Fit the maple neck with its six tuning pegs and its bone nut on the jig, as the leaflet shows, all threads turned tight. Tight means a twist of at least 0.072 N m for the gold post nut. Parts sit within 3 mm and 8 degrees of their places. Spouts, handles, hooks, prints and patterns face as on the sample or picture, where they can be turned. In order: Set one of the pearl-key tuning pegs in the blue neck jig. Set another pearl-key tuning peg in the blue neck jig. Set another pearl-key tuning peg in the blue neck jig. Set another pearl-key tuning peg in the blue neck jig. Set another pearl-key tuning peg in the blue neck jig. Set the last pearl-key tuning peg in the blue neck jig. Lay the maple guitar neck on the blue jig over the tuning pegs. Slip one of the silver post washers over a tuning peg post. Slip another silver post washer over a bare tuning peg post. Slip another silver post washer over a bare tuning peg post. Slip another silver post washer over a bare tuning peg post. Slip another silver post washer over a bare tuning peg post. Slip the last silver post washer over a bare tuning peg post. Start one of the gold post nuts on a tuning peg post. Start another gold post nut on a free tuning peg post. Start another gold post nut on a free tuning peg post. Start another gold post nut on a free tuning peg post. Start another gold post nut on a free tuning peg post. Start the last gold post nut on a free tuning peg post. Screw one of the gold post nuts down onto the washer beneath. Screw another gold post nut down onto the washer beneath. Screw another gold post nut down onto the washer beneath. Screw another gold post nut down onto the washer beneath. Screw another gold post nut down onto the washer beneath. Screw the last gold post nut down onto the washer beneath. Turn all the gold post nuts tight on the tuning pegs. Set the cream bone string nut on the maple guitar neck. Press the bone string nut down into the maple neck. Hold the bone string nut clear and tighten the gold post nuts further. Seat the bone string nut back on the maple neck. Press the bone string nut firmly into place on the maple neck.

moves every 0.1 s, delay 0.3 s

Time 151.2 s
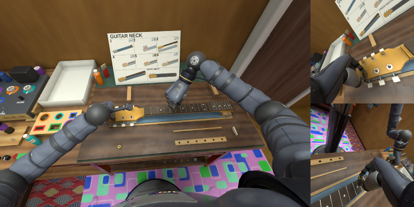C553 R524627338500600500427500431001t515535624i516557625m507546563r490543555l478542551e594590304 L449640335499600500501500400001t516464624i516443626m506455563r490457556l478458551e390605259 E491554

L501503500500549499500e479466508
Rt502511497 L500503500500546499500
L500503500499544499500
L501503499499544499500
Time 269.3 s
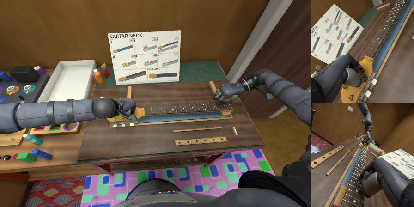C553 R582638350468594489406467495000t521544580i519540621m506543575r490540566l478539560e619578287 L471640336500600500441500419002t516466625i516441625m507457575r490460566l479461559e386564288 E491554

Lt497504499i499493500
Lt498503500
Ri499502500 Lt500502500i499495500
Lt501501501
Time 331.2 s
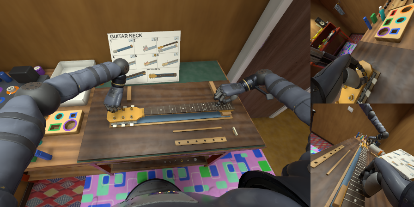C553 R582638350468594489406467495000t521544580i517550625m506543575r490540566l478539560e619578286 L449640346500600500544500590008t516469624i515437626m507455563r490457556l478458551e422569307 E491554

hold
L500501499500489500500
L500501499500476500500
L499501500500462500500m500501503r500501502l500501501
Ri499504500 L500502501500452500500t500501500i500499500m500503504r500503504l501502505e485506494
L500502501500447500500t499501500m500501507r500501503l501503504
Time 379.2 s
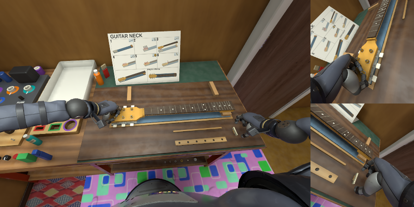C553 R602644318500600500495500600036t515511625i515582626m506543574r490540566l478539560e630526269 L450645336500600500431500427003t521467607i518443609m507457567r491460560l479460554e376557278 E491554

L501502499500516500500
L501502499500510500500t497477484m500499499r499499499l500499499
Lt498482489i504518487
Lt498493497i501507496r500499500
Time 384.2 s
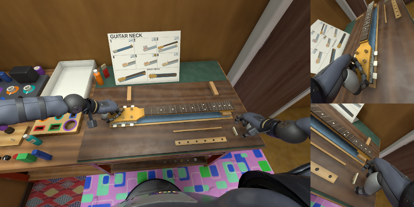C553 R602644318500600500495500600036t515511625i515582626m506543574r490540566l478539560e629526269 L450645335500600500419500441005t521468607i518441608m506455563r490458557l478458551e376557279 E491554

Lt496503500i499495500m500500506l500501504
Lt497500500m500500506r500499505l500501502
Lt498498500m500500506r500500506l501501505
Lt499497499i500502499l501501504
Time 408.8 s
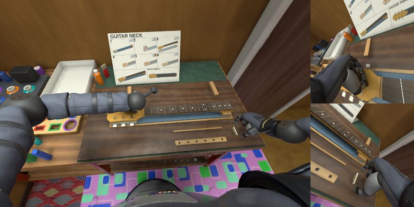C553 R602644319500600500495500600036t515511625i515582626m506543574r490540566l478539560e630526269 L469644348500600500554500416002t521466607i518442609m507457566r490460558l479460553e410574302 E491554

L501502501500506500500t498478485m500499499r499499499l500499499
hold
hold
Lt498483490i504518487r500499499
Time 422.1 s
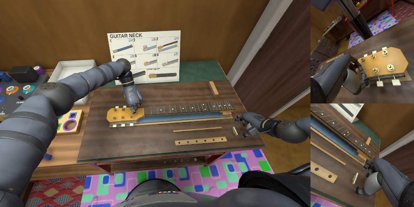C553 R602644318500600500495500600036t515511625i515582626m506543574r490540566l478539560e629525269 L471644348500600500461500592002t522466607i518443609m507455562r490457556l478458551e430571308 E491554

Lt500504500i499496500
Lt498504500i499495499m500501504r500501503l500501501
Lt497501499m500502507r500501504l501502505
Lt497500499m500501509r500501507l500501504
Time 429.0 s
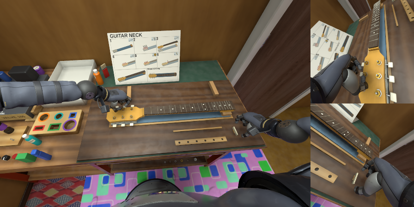C553 R602644318500600500495500600036t515511625i515582626m506543574r490540566l478539560e629524269 L459639347500600500425500434009t518470606i518436608m506456574r490460566l479461559e385553289 E491554

L499508502501479500500
L500511502501489500500t500499500i500502500
L500510500t500495500i501505500
L500506500500501500500
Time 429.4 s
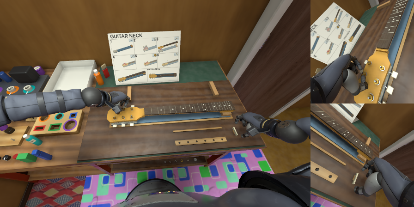C553 R602644318500600500495500600036t515511625i515582626m506543574r490540566l478539560e629526269 L459642348500600500454500411009t518470606i518436608m506456574r490460566l479461559e384565286 E491554

Li501505500
L500501500t500503500i500505500
Li500505500
Lt500496497i500505497
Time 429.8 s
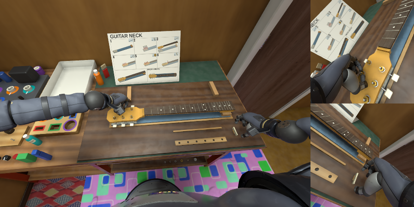C553 R602644318500600500495500600036t515511625i515582626m506543574r490540566l478539560e629526269 L459644348500600500454500411003t518467607i519441608m506456574r490460566l479461559e384567286 E491554

Lt501485493i502512492m500500497r500500498l500500498
Lt502478488i504518486r500500497l501500497
L500501499500504500500t502478487i502519485m500500497r500500497
L500501500500509500500t503477486i500521485m500500497r500500497l501499497
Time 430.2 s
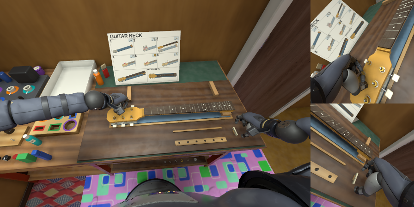C553 R602644318500600500495500600036t515511625i515582626m506543574r490540566l478539560e629526269 L459644348500600500454500411002t518467606i521444608m506456573r490460565l479461559e384567285 E491554

L499501500500517501500i503522484m500500497r500500497
L499502500500524500500t505477485m500500497r500500497l500500498
L499503500499525500500i505522483m500500497r500500497l500500498
L499503500500523500500
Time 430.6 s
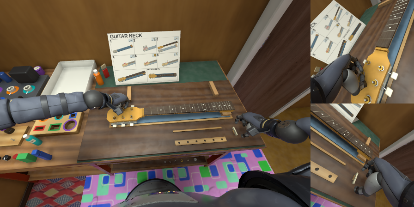C553 R602644318500600500495500600036t515511625i515582626m506543574r490540566l478539560e629526269 L459644348500600500443500418002t517466607i519443609m506456569r490460561l479460555e384564287 E491554

L499502501500521500500m500500497r500499498l500499498
L500502500500518500500
L500502500500514500500
L500502500500508500500m500499498r499499499l500499499
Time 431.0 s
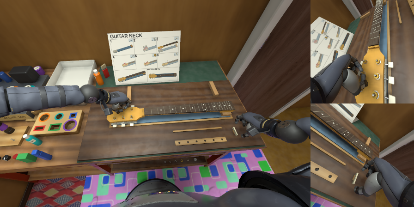C553 R602644318500600500495500600036t515511625i515582626m506543574r490540566l478539560e629526269 L459644348500600500419500442002t520467607i518443609m506456566r490460558l479460553e387556290 E491554

hold
hold
Lt499477484r500499499
Lt499484491i504516490
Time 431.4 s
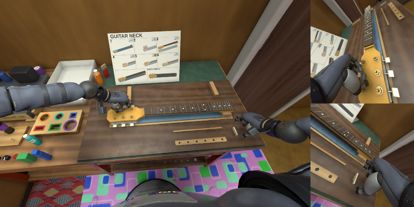C553 R602644318500600500495500600036t515511625i515582626m506543574r490540566l478539560e629526269 L460644348499600500412500453003t521467607i518443609m506455563r490459557l478458552e387559290 E491554

Lt500496498i501504498
Lt500501500i500499500r500501501
Lt500503500i500497500
Lt500504500i499496500
Lt499505500i499493500m500500501r500500501l500500501
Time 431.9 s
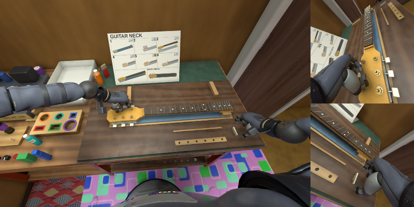C553 R602644318500600500495500600036t515511625i515582626m506543574r490540566l478539560e629526269 L460644348500600500412500453004t521467607i518443609m506455563r490458557l478458551e387559290 E491554

L500501500t498503500i499495499m500501505r500500502l501502503
Lt497500500m500501506r500499504l501503503
Li500500499m500500506r500500504l501502504
Lt498498500m500500506l500502503
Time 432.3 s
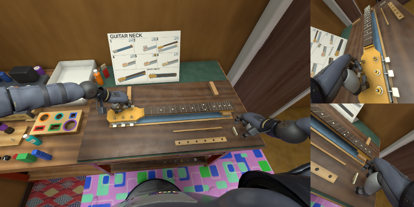C553 R602644318500600500495500600036t515511625i515582626m506543574r490540566l478539560e629526269 L460644348500600500412500453012t520472607i517435608m506456566r490459559l479460553e387559290 E491554

L500501500500498499500m500500505r500500502l500499504e500496501
L499501500502494497500m500500502r500500502l500499503
L499500500503489497500m500500502r500500502
L499500499501484498500r500500502l500500501e497492498
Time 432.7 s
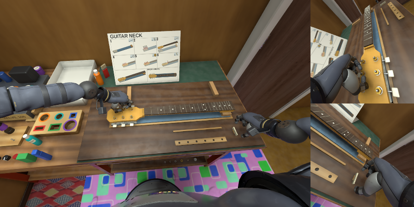C553 R602644318500600500495500600036t515511625i515582626m506543574r490540566l478539560e629525269 L460644348500600500412500452010t518471607i518435608m506456572r490459562l479462557e387558290 E491554

L501501498500482499500e495505494
L501502499500482499500r500501501
L500501500500484500500r500501501e492523487
L498501501500487500500t500495499i501505500
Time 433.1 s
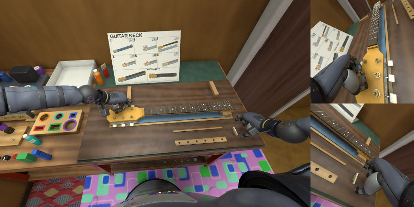C553 R602644318500600500495500600036t515511625i515582626m506543574r490540566l478539560e629526269 L460644348503600502424504435009t518470607i518435608m506456574r490459565l478461559e385557289 E491554

L498501501501493500500
Li501505500
Lt500503500i500505500
Li500505500
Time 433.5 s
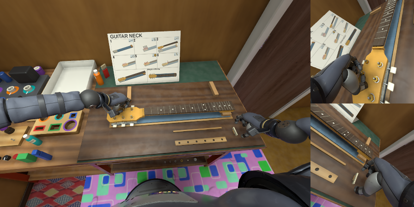C553 R602645318500600500495500600036t515511625i515582626m506543574r490540566l478539560e630526269 L459644348503600503437504422005t518467606i518439608m506456574r490460566l478461559e383565285 E491554

Lt500499499i500502499
Lt501489495i502509494m500500498r500500498l501500498
Lt502484492i503512491m500500497r500500497
L500501499500503500500t501488494i502510493m500500497r500500497l501500497
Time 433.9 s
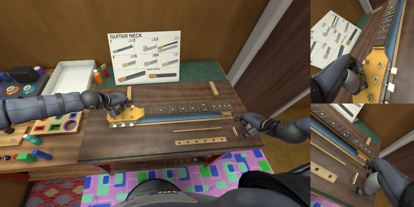C553 R602645318500600500495500600036t515511625i515582626m506543574r490540566l478539560e629526269 L459644348503600504437505422004t518468606i518443608m506456574r490460566l478461559e383565285 E491554

L501501500500508500500t501486493i503514492m500500497r500500497
L501502500500513500500t502484491i504516490m500500497r500500497l500500498
L501502499500517500500t502481489i504518488m500500497r500500497l500500498
L501502500500519500500t502479487i505520486m500500497r500500497l500499498e505491507
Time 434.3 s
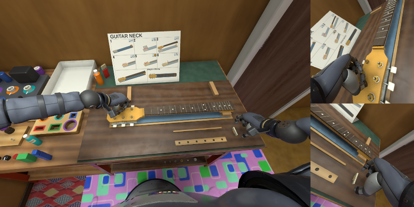C553 R602644318500600500495500600036t515511625i515582626m506543574r490540566l478539560e629526269 L459644348503600503433504426002t518466606i518443608m507456571r490460562l479461556e383563286 E491554

L501502500500518500500t501478486i505522484m500500497r500499497l500499498
L501502499500516500500m500500497l500499498
L501502499500511500500m500500497l500499498
Lm500500497r499499498l500499498
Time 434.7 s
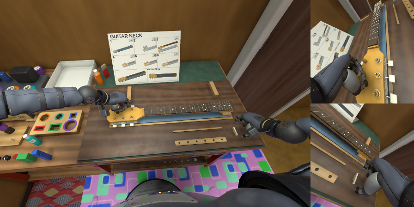C553 R602644318500600500495500600036t515511625i515582626m506543574r490540566l478539560e629526269 L459644348504600503417504445002t521467606i518443608m507456567r490460559l479460554e385559288 E491554

hold
hold
Lt499484491i503515490m500499500r500499500
Lt500496498i501504498m500500501r500500501
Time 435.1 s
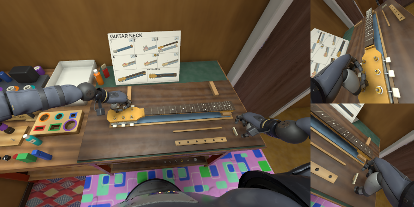C553 R602644318500600500495500600036t515511625i515582626m506543574r490540566l478539560e629526269 L459644348504600503412505453002t521466607i518443608m507456563r490459556l478459551e385561288 E491554

Lt500501500i500499500
Lt500503500i499498500
Lt500504502i499497500
Lt500505501i499494499m500500501l500501501
Lt498502499m500501505r500500503l500501504
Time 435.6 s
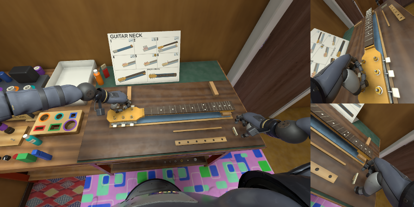C553 R602644318500600500495500600036t515511625i515582626m506543574r490540566l478539560e629526269 L460644348504600502412505453004t521468607i518441609m507456564r490459557l478459551e385562288 E491554

Lt497501499m500501507r500501504l500501503
Lt497499499m500500506l501501505
Lm500499505r500501505l501501504
L500498500i500501500l501501504
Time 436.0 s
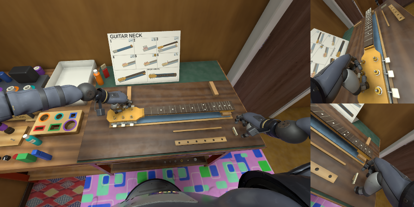C553 R602644318500600500495500600036t515511625i515582626m506543574r490540566l478539560e629526269 L460644348504600502412504453010t519471606i518435608m507457568r490459560l478460554e385562288 E491554

L500492500500501500500r500499503l500500502
L498487500500504500500m500500501r500500502l500500501
L493488500499515501500l500500501
L488492499499527501500
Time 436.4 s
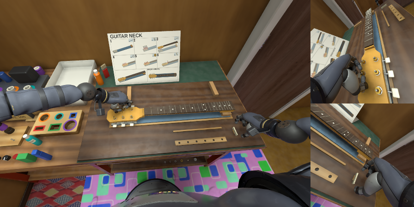C553 R602644318500600500495500600036t515511625i515582626m506543574r490540566l478539560e629526269 L459642348504600502411504454010t517471606i518436608m507456573r490460565l478461559e385561288 E491554

L483497498500538500500
L481502498500542500500
L484507498500536500500
L490511499500525501500
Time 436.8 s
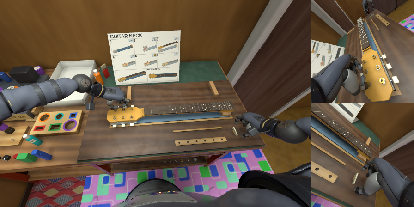C553 R602644318500600500495500600036t515511625i515582626m506543574r490540566l478539560e629526269 L455639348503600501401503487010t517471606i518436608m507456574r490460566l478461560e386566287 E491554

L495514499500512501500
L498513500t500495500i501505500
L499509499500501501500
Li500505500
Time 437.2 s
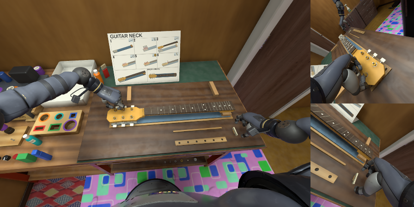C553 R602644318500600500495500600036t515511625i515582626m506543574r490540566l478539560e629526269 L450642347503600500403503525010t517471606i518436608m507456574r490460566l478461560e392570291 E491554

Lt500503500i500505500
L501501500500500500500t500503500i500505500
Lt500500499i500501499
Lt501489495i502508494m500500498r500499498l501500498
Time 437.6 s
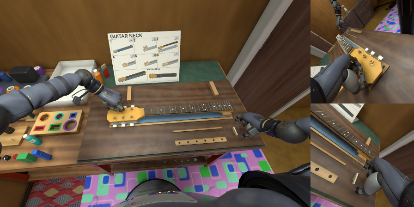C553 R602644318500600500495500600036t515511625i515582626m506543574r490540566l478539560e630526269 L450644347502600499404502526004t517467606i518442608m507456574r490460566l478461560e393571291 E491554

Lt502481490i503515488m500500497r500500497
L499501500500502500500t503478487i504519486m500500497r500500497l501500497
L500501500500507500500t503479488m500500497r500500497
L500501499500512500500t503478487i504521485m500500497r500500497l501500497
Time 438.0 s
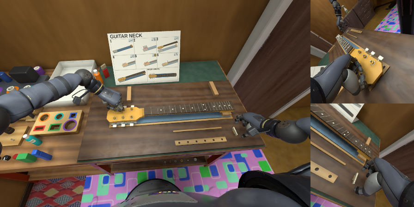C553 R602644318500600500495500600036t515511625i515582626m506543574r490540566l478539560e629526269 L450644347502600499404502526002t518467606i519443607m507456572r490460564l479461558e393571291 E491554

L500501499500519500500t503478486m500500497r500500497
L501502500500524500500m500500497r500500497l500500498
L501502500500525500500m500500497r500499497l500500498
L501502499500525500500
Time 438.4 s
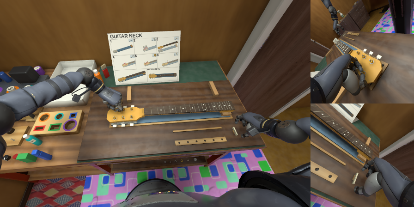C553 R602644318500600500495500600036t515511625i515582626m506543574r490540566l478539560e629526269 L450644347502600499410502543001t518466606i519443608m507456568r490460560l479461555e397572294 E491554

L501502499500526500500m500500497r500499498l500499498e525498516
L500502499499526500500
L500502499500526500500
L500502499500524500500m500499499r499499499l500499499
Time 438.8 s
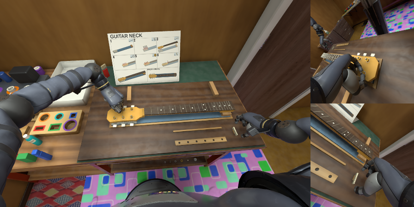C553 R602644318500600500495500600036t515511625i515582626m506543574r490540566l478539560e629526269 L450644347502600499432502573001t518466606i518443608m507456565r490459558l479461553e407572300 E491554

L500502500500519500500
L500502500500514501500
Lt501478485r500498499l500499499
L500502500500502500500
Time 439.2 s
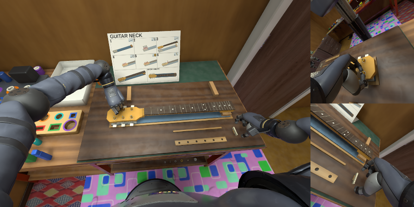C553 R602644318500600500495500600036t515511625i515582626m506543574r490540566l478539560e629525269 L450644346502600498460503591002t519466607i518443608m507455563r490458556l478459551e415572304 E491554

hold
hold
L500502500500505500500
L500502499500510500500
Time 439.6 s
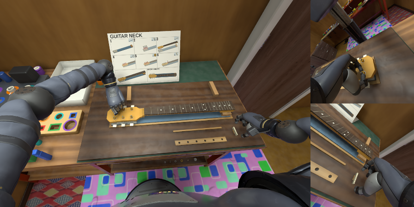C553 R602644318500600500495500600036t515511625i515582626m506543574r490540566l478539560e629525269 L450644346501600498465503594002t519466607i518443608m507455563r490457555l478458550e417571305 E491554

L500502499500516500500e511495505
L500502499500521500500
L499502499500523500500
L499502499500522500500
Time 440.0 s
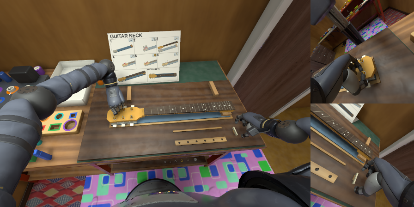C553 R602644318500600500495500600036t515511625i515582626m506543574r490540566l478539560e629526269 L450644346501600498482503598002t519466607i518443608m507455563r490457555l478458550e420571306 E491554

L499502500500518500500
L499502500500514501500
L499502500500508501500t499478485i505522483
hold
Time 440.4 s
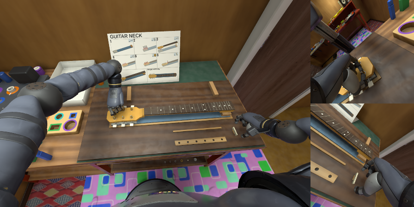C553 R602645318500600500495500600036t515511625i515582626m506543574r490540566l478539560e629526269 L450644346500600498508502600002t520466607i518443609m507455563r490457555l478458550e424570307 E491554

hold
Lt499483490i504518488
Lt499494497i501507497
Lt500501500i500499500
Lt500502500i500498500
Lt500504501i499496500
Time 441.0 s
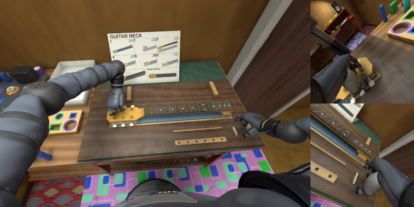C553 R602645318500600500495500600036t515511625i515582626m506543574r490540566l478539560e629526269 L450644346499600498514503599002t521466607i518443609m507455563r490457555l478458550e425569308 E491554

Lt500505500i499496500
Lt499504500i500495499m500501505r500502504l500502504
Lt498500499m500502507l500501503
Lm500502508r500502507l501502505
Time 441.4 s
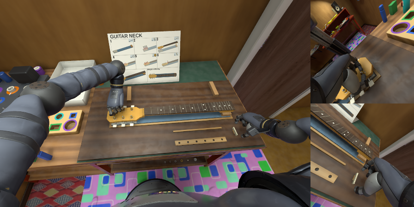C553 R602645318500600500495500600036t515511625i515582626m506543574r490540566l478539560e629526269 L450644346499600498515503599007t520469607i518439609m507455563r490457555l478458550e425570307 E491554

Lt498499500m499500506r500501504
L500500500m499499504r500500504
L500495500500499500500t499500500i500501500r500500502l500500502
L500489499500496500500r500500502
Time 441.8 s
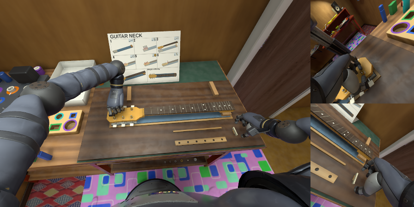C553 R602645318500600500495500600036t515511625i515582626m506543574r490540566l478539560e629526269 L450644346499600498515503599009t519471606i518435608m507458571r490459561l478460555e425570307 E491554

L500490498500485500500m500500501r500500502l500500502
L499495496500472500500e480498495
L499499494500461499500r500501501l501500502e469500490
L499501494500454499500e459503482
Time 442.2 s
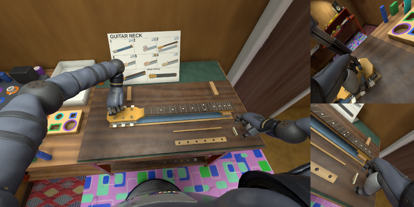C553 R602645318500600500495500600036t515511625i515582626m506543574r490540566l478539560e629526269 L450641346499600498510503600010t518471606i518436608m506456573r490459564l478461558e422568307 E491554

L499501493500450500500e453504477
L499501493500449500500e450502471
L499501492500449499500e450501467
L500501492501449499500e451499462
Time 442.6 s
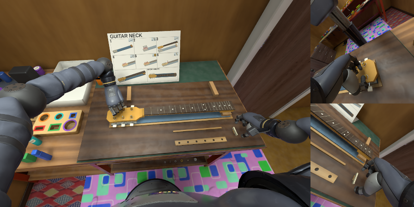C553 R602644318500600500495500600036t515511625i515582626m506543574r490540566l478539560e629525269 L450640343501600498452502588009t518471606i518436608m506457574r490460566l479461560e406569301 E491554

L500501492501449500500e456496462
L500501493500450499500e463494464
L500501494500455499500e471490470
L500501494501460500500e479483479
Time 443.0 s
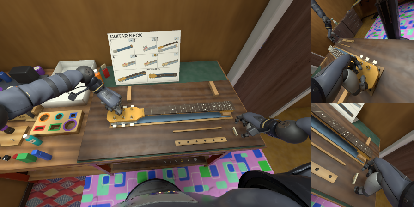C553 R602644318500600500495500600036t515511625i515582626m506543574r490540566l478539560e629526269 L450640340501600499405502531009t518470606i518436608m506457574r490460566l479461560e386568287 E491554

L500501495501464500500e485479486
L501501495501469499500e491481492
L501501495500473499500e493491492
L501501496499474499500e493509487
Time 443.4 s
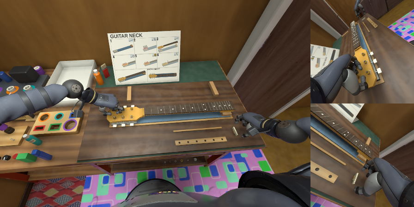C553 R602644318500600500495500600036t515511625i515582626m506543574r490540566l478539560e629525269 L449640338501600501405502468009t518470606i518436608m506457574r490460566l479461560e376562277 E491554

L501502496500473500500e494526482
L499504496500471501500e497530483
L499506498501474500500e500524489
L499510500501485500500
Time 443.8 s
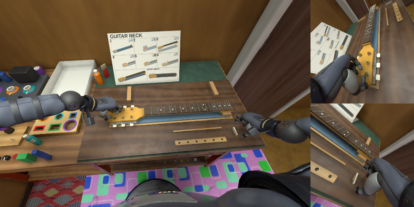C553 R602644318500600500495500600036t515511625i515582626m506543574r490540566l478539560e629525269 L450640336502600501429502430009t518470606i518436608m506457574r490460566l479461560e373564272 E491554

L500512500500494500500t500495500i500505500
L500508501500499500500
L500504500i500505500
Lt500502500i501505500
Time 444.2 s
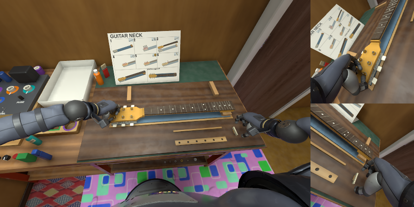C553 R602644318500600500495500600036t515511625i515582626m506543574r490540566l478539560e629525269 L450643335501600502448503415009t518470606i518436608m506457574r490460566l479461560e373571269 E491554

Li501505500
Lt500502500i500501500
Lt501493497i501507496m500500499r500499499l500500499
Lt502484492i503514490m500500497r500500497l500500497
